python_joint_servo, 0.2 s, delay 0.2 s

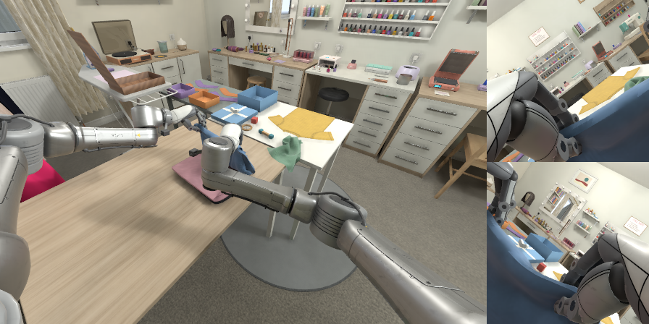R joints 63 2 -64 78 -13 -87 82, 730 155 932, 56 -4 -82, 82 -5 57, 4, tips 17 40 135, 25 60 136, 6 61 135, -11 54 131. L joints 72 66 -95 75 34 20 58, 827 311 932, 43 -36 -83, -63 53 -56, 4, tips 16 -36 135, 29 -55 136, 7 -58 136, -11 -55 131. Torso joints 644. Base. Camera 141 17 1352, 75 12 -65, 16 -99 0
right.servo_j([1.101, 0.038, -1.120, 1.366, -0.231, -1.515, 1.434])
right.gripper.move(0.004)
right.move_thumb(0.017, 0.040, 0.135)
right.move_index(0.025, 0.060, 0.136)
right.move_middle(0.006, 0.061, 0.135)
right.move_ring(-0.011, 0.054, 0.131)
left.servo_j([1.256, 1.144, -1.653, 1.302, 0.592, 0.344, 1.016])
left.gripper.move(0.004)
left.move_thumb(0.016, -0.036, 0.135)
left.move_index(0.029, -0.055, 0.136)
left.move_middle(0.007, -0.058, 0.136)
left.move_ring(-0.011, -0.055, 0.131)
torso.move(0.644)
base.move(0.000, 0.000, 0.000)

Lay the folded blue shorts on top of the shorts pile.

right.servo_j([1.059, 0.013, -1.170, 1.357, -0.307, -1.521, 1.485])
right.gripper.move(0.000)
right.move_thumb(0.020, 0.067, 0.123)
right.move_index(0.022, 0.042, 0.129)
right.move_middle(0.006, 0.054, 0.132)
right.move_ring(-0.011, 0.052, 0.130)
left.servo_j([1.126, 1.169, -1.521, 1.352, 0.613, 0.336, 0.907])
left.gripper.move(0.000)
left.move_thumb(0.019, -0.065, 0.124)
left.move_index(0.021, -0.039, 0.129)
left.move_middle(0.006, -0.050, 0.131)
left.move_ring(-0.012, -0.052, 0.130)
